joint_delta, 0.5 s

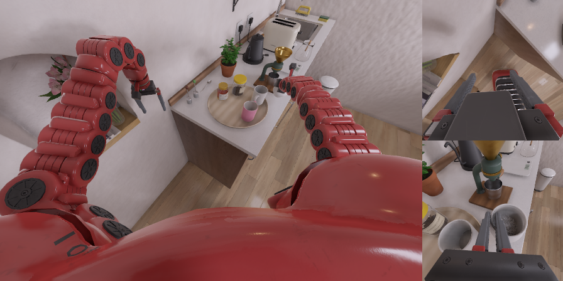R joints 80 32 -34 -3 -4 -9 -159, 780 -520 122, 74 -26 -62, -43 -90 -13, 10. L joints 51 35 -32 5 14 -38 19, 654 168 178, 0 0 -100, 0 -100 0, 80. Torso joints 728. Camera 152 -13 668, 50 -9 -86, -17 -98 0

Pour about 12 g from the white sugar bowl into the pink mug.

R522450467592411376498490 L499499500501498499500500
